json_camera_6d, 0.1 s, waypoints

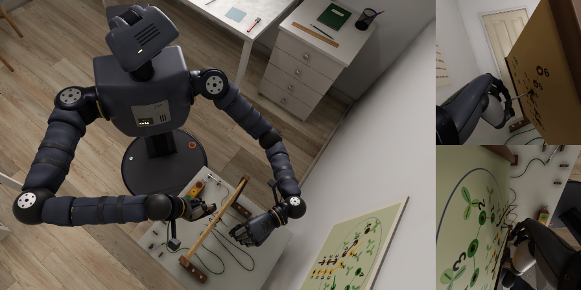R -8 210 857, 92 -11 38, -29 48 83, 8, tips 18 31 107, 18 63 108, 6 43 74, -9 40 66, -22 40 59. L 41 281 832, -81 40 43, 40 -15 90, 0, tips 18 -38 106, 19 -52 108, 7 -45 64, -10 -42 57, -21 -42 52. Base. Camera 1791, 9 -44 -89
{"right": {"position": [-0.008, 0.210, 0.857], "rotation": [0.275, 0.871, -0.408, -0.286, 0.479, 0.830], "gripper": 0.008, "thumb": [0.018, 0.031, 0.107], "index": [0.018, 0.063, 0.108], "middle": [0.006, 0.043, 0.074], "ring": [-0.009, 0.040, 0.066], "little": [-0.022, 0.040, 0.059]}, "left": {"position": [0.041, 0.281, 0.832], "rotation": [-0.426, -0.904, 0.040, 0.402, -0.149, 0.904], "gripper": 0.000, "thumb": [0.018, -0.038, 0.106], "index": [0.019, -0.052, 0.108], "middle": [0.007, -0.045, 0.064], "ring": [-0.010, -0.042, 0.057], "little": [-0.021, -0.042, 0.052]}, "base": [0.000, 0.000, 0.000]}

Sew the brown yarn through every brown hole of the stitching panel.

{"right": {"position": [-0.008, 0.210, 0.857], "rotation": [0.275, 0.871, -0.408, -0.286, 0.479, 0.830], "gripper": 0.008, "thumb": [0.018, 0.031, 0.107], "index": [0.018, 0.063, 0.107], "middle": [0.006, 0.043, 0.073], "ring": [-0.009, 0.040, 0.066], "little": [-0.021, 0.040, 0.060]}, "left": {"position": [0.039, 0.279, 0.832], "rotation": [-0.420, -0.907, 0.040, 0.403, -0.147, 0.903], "gripper": 0.000, "thumb": [0.018, -0.041, 0.105], "index": [0.020, -0.049, 0.106], "middle": [0.007, -0.045, 0.064], "ring": [-0.010, -0.043, 0.057], "little": [-0.021, -0.042, 0.052]}, "base": [0.000, 0.000, 0.000]}
